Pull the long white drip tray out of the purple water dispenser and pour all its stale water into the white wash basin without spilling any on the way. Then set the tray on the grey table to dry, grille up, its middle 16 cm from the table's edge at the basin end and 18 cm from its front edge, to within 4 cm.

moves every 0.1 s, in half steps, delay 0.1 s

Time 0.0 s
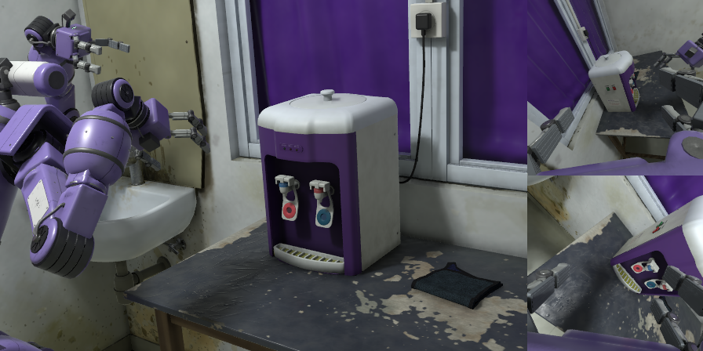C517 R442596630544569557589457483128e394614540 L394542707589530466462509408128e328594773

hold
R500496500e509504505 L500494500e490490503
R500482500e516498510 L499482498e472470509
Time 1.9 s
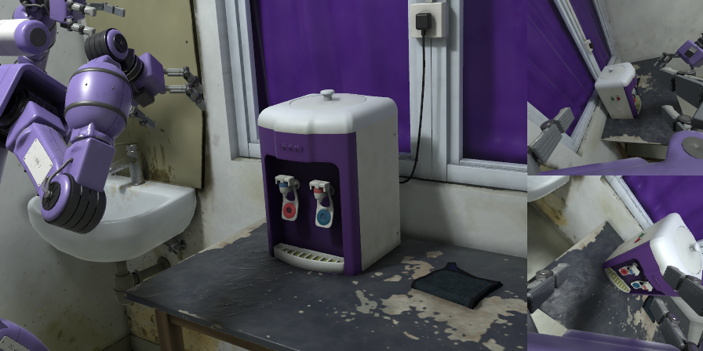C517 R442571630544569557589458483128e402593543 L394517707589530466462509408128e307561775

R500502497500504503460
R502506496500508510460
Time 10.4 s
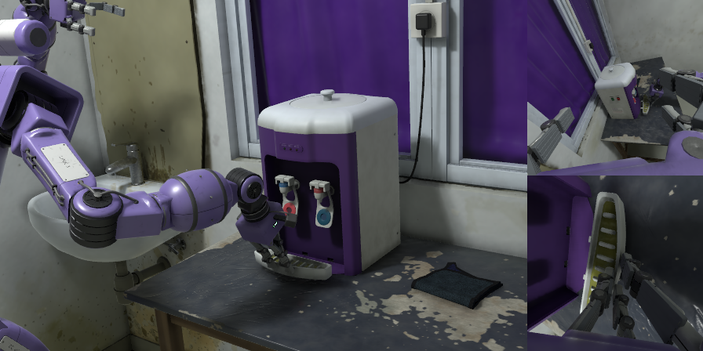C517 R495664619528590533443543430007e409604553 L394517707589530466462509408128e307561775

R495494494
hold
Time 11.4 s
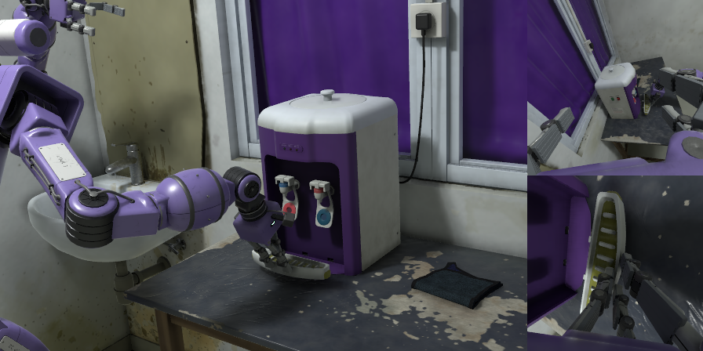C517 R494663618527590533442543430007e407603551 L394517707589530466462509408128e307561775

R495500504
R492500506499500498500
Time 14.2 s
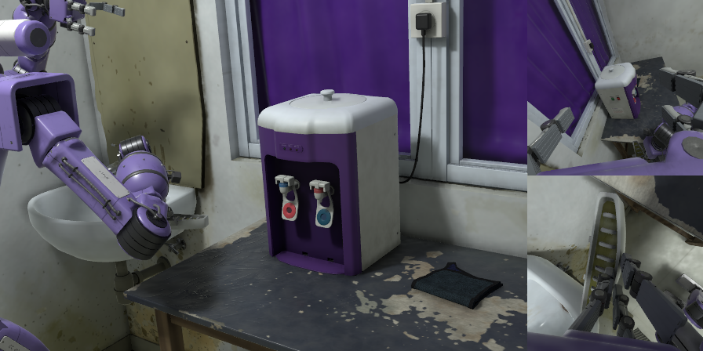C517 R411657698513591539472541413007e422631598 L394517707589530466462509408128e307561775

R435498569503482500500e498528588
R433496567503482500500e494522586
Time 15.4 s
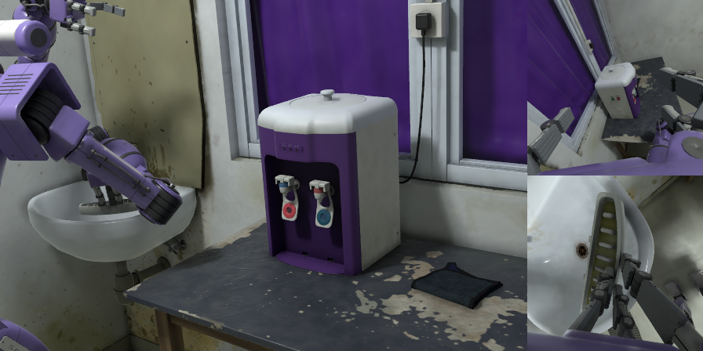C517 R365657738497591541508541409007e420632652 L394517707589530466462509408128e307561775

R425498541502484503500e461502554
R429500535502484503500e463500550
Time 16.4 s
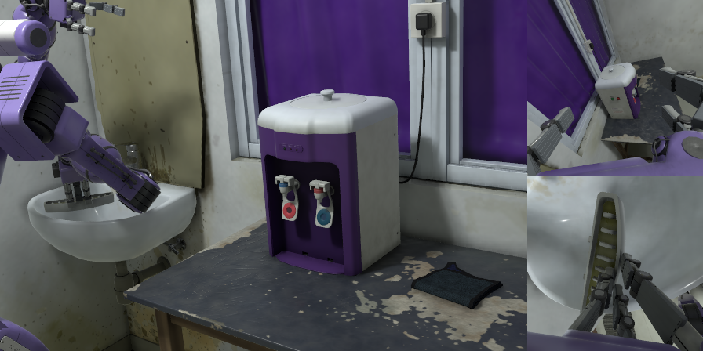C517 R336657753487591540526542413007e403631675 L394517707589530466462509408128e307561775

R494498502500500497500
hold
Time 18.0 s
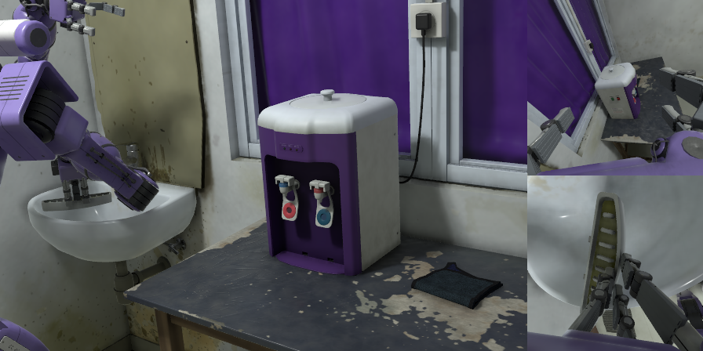C517 R335656753485592536525539411007e402630677 L394517707589530466462509408128e307561775

R501494502493498508500
R503498500495498509500
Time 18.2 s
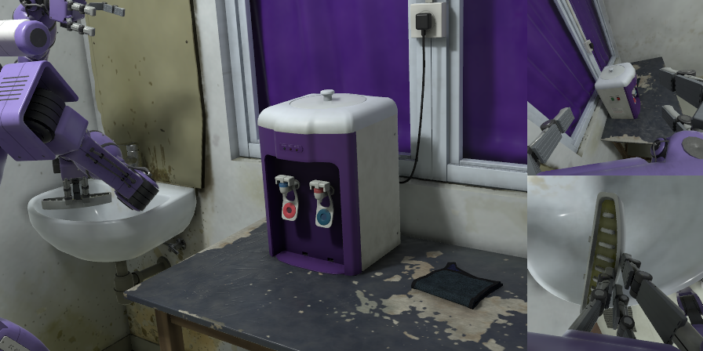C517 R335655754483592534525537411007e402630677 L394517707589530466462509408128e307561775

R503500500495500509500
R503500500496500508500
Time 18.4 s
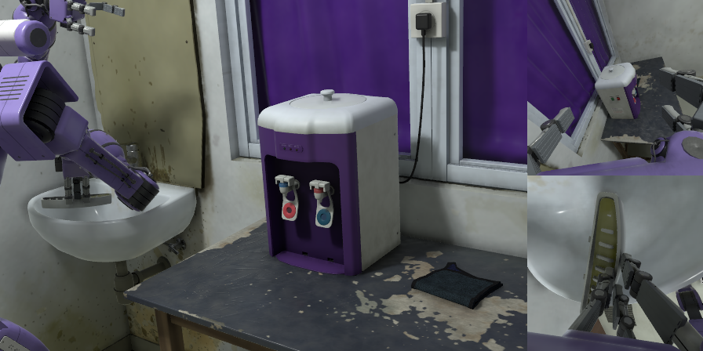C517 R336655754479592532524536410007e402630677 L394517707589530466462509408128e307561775

R501500502497500510500
R503502500497502510500
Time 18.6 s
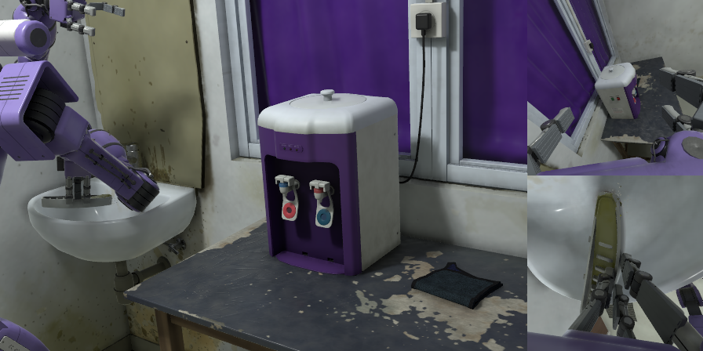C517 R336655754475592530522536409007e402630676 L394517707589530466462509408128e307561775

R504502499497500510500
R504502502497500510500
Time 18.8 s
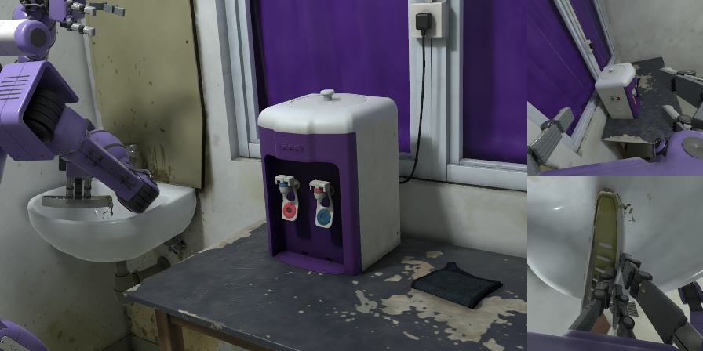C517 R336656754472592529521535409007e402631676 L394517707589530466462509408128e307561775

R503502500497500510500
R503502500497500510500
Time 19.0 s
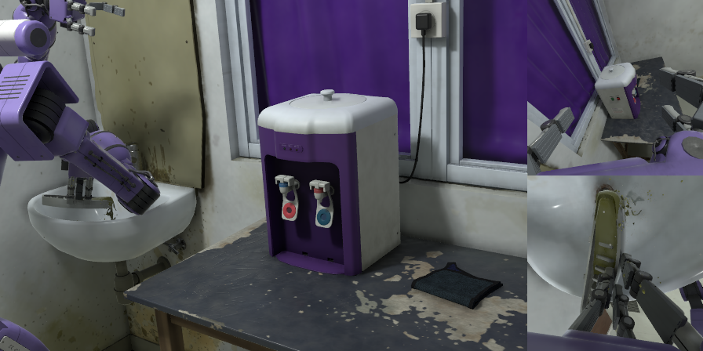C517 R337656754469591528519535408007e403631674 L394517707589530466462509408128e307561775

R503502500497500510500
R504500502497500510500
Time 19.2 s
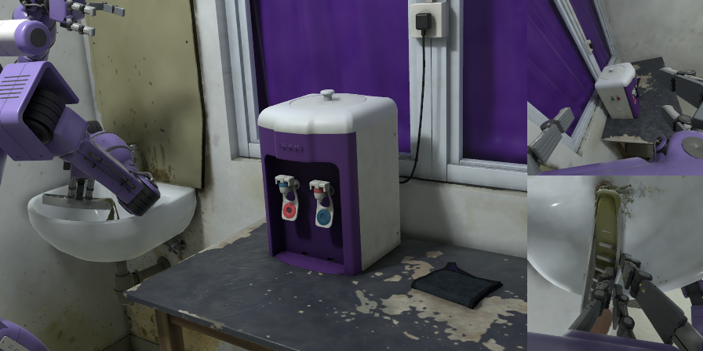C517 R337656754464590527518534408007e403632673 L394517707589530466462509408128e307561775

R504496502497500510500
R506496501497500510500
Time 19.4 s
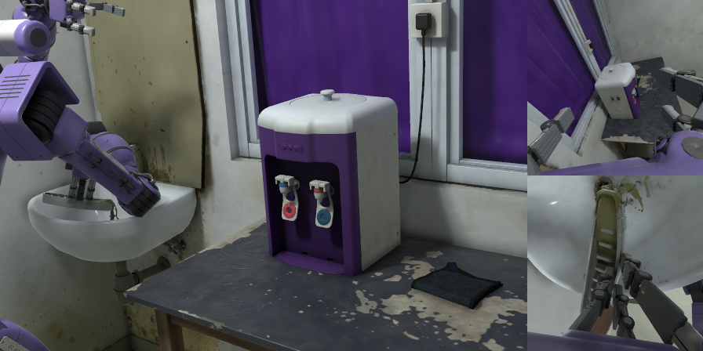C517 R338656754461588526517534407006e403633672 L394517707589530466462509408128e307561775

R504494499497500510500
R503492500497500510500
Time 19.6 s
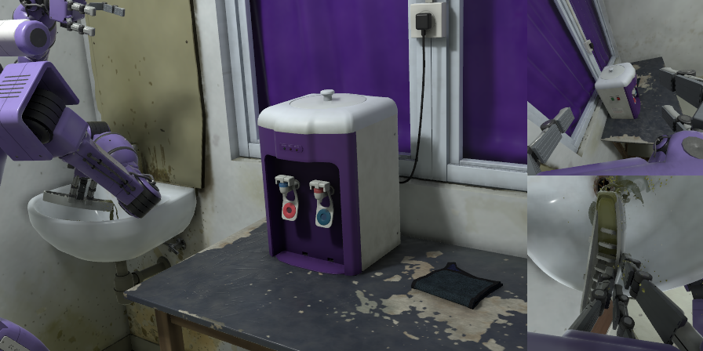C517 R338655754457587525515534407006e404633671 L394517707589530466462509408128e307561775

R504492502497500510500
R506490501496500511500
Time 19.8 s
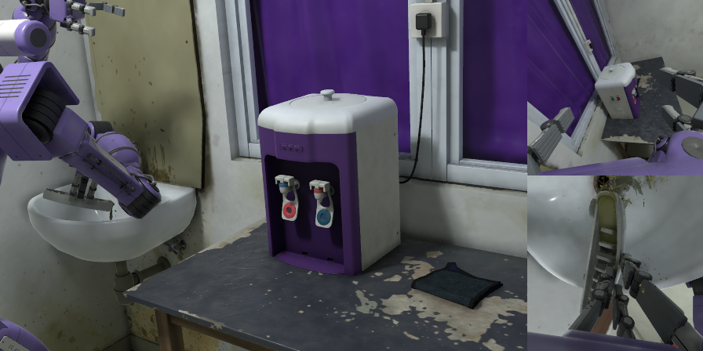C517 R338655754455586524514533407006e404633671 L394517707589530466462509408128e307561775

R507488502497500512500
R510486503495500517500
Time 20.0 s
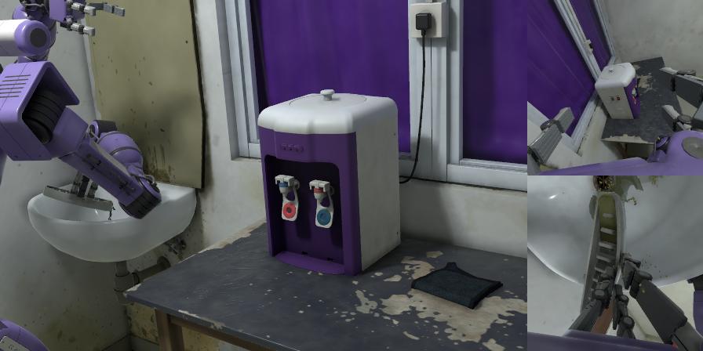C517 R339653755451584522513532406006e404633671 L394517707589530466462509408128e307561775

R512484503493500521500
R514482505493498523500
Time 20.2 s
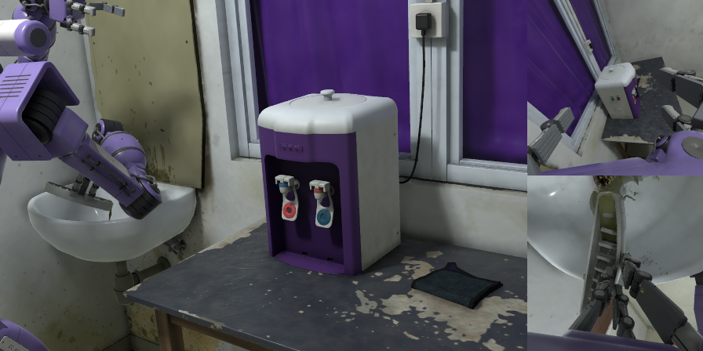C517 R341651755443580520510531405006e405633670 L394517707589530466462509408128e307561775

R515480506491498527500
R518478506489500529500
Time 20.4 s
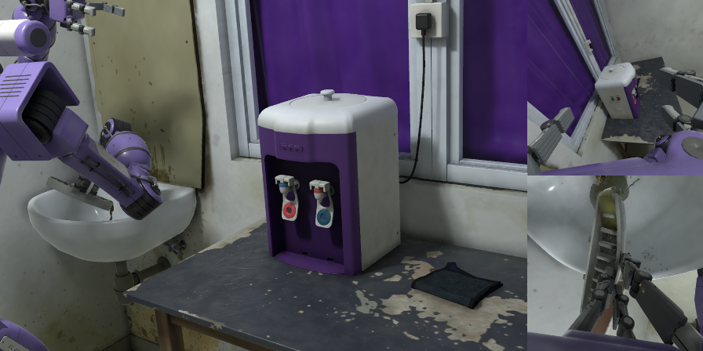C517 R342650755437576518509529405006e405633670 L394517707589530466462509408128e307561775

R521478507491500530500
R523478507492500529500
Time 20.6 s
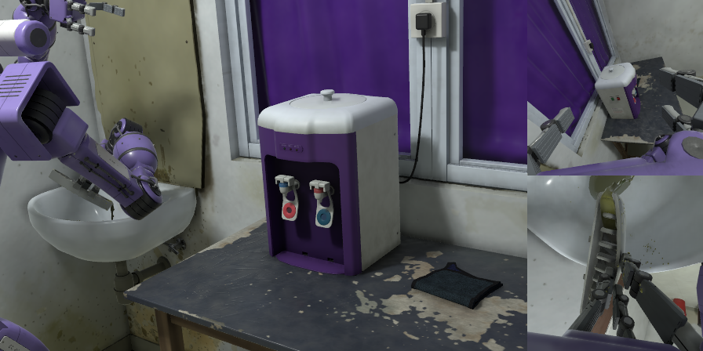C517 R345647756427567514505526403006e405633670 L394517707589530466462509408128e307561775

R523478507491502530500
R523478507491502530500
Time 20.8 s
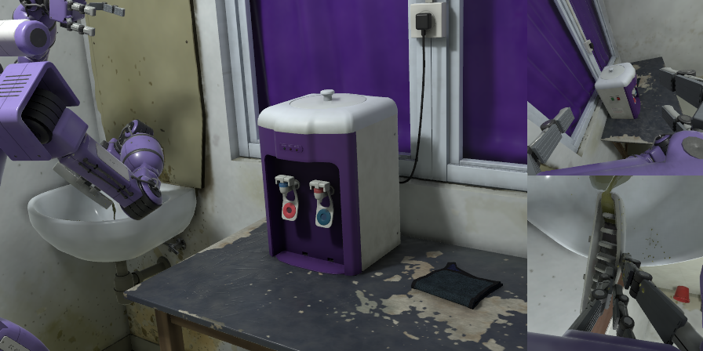C517 R347645757421560513502524403006e405633670 L394517707589530466462509408128e307561775

R523476507493502531500
R523474507493506531500
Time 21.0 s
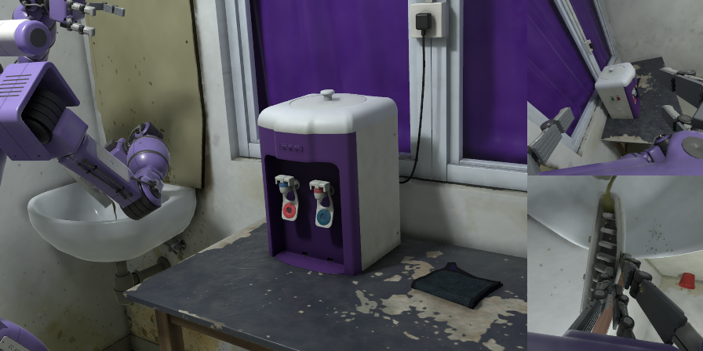C517 R350641758413548512498520402006e405634670 L394517707589530466462509408128e307561775

R523476507493508531500
R523476507495510532500
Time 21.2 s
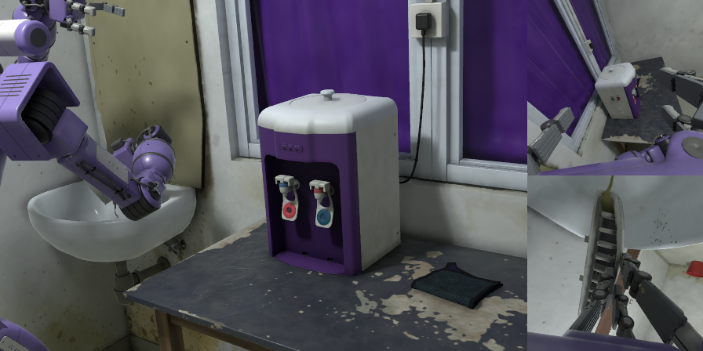C517 R353639759408538513493517402005e404634669 L394517707589530466462509408128e307561775

R523478507495512532500
R523478507493512531500
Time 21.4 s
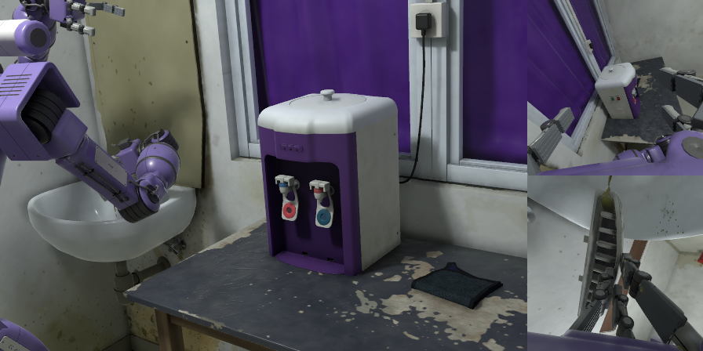C517 R355637759406529516488515402005e403635668 L394517707589530466462509408128e307561775

R523480507493512531500
R523480507492512532500
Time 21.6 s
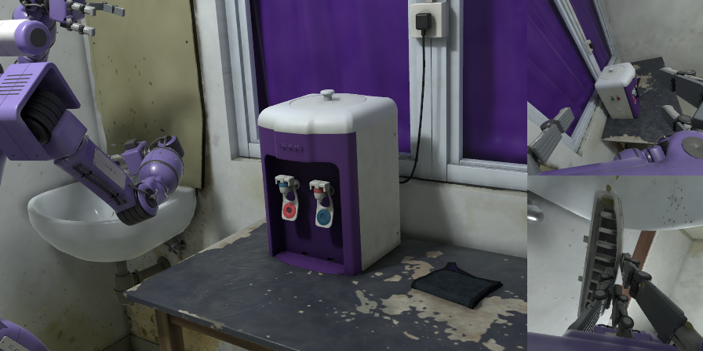C517 R358634760404518519482510402005e402637667 L394517707589530466462509408128e307561775

R523482507491512530500
R523486507491512527500
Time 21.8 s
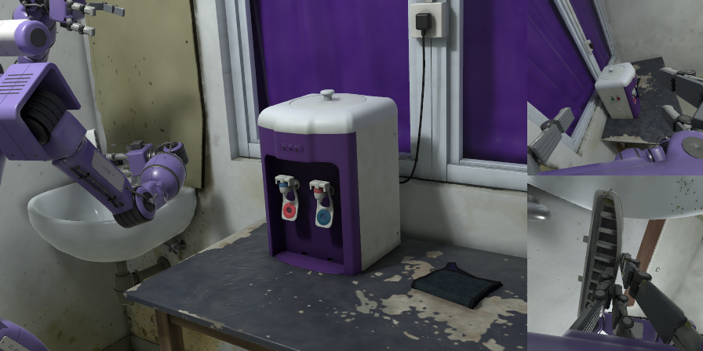C517 R361632761403505525475503403005e400639665 L394517707589530466462509408128e307561775

R521490507493510526500
R517492505493506521500
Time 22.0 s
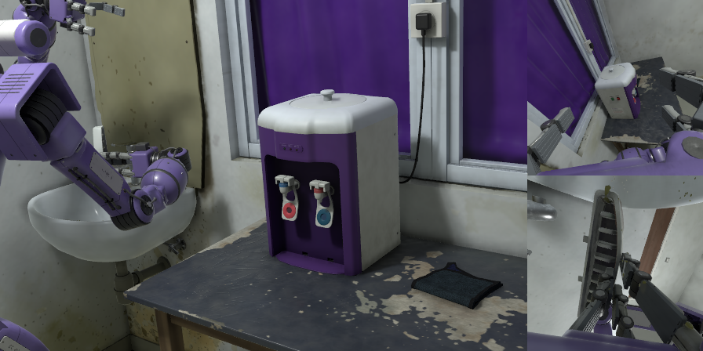C517 R363631762404498528472499404005e399639664 L394517707589530466462509408128e307561775

R511496504494504515500
R505498503497504510500
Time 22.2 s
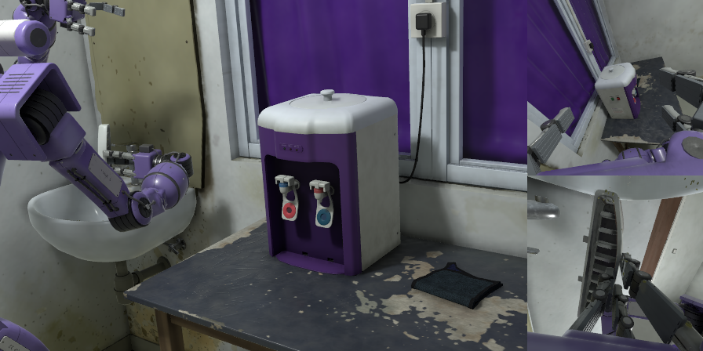C517 R365630762405492530471494405005e398640664 L394517707589530466462509408128e307561775

R503498500
hold
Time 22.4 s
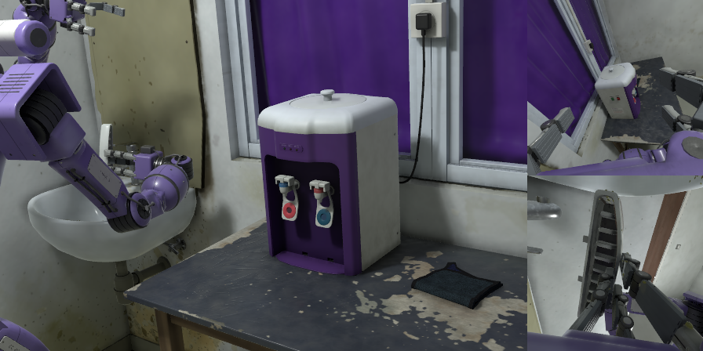C517 R365630762406489531470493405005e397641663 L394517707589530466462509408128e307561775

R501500502
hold
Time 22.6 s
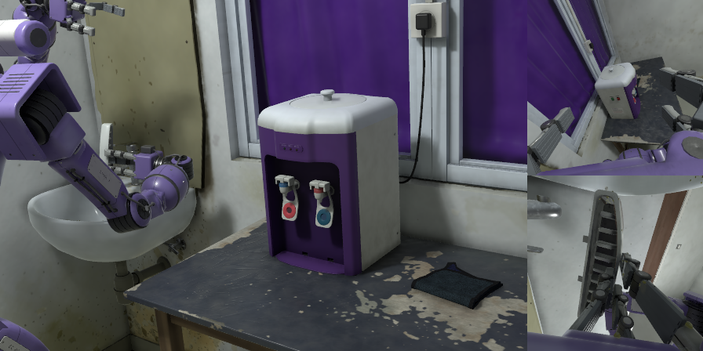C517 R366630762406489531469493405005e397641664 L394517707589530466462509408128e307561775

hold
hold
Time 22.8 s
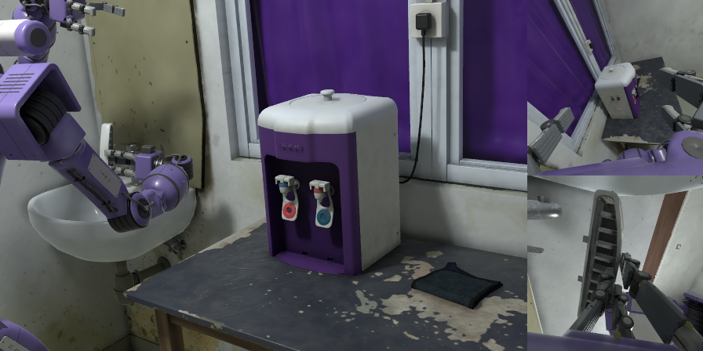C517 R366630763406489531470493405005e397641664 L394517707589530466462509408128e307561775

R500498497500500497500
R502494493502502493500e501502494
